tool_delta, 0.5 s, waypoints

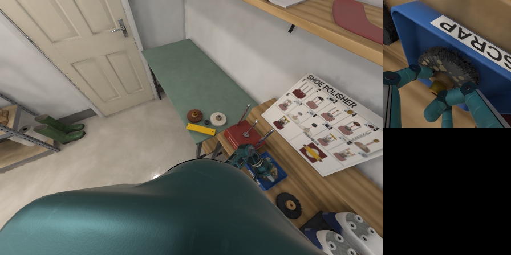R 436 769 171, 63 78 4, -31 20 93, 48, tips 0 -37 145, -18 -11 99, -34 20 152. Camera 800, 0 86 51, 100 0 0

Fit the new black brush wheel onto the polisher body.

R450455432503501505499t500499500i500500500m499500500
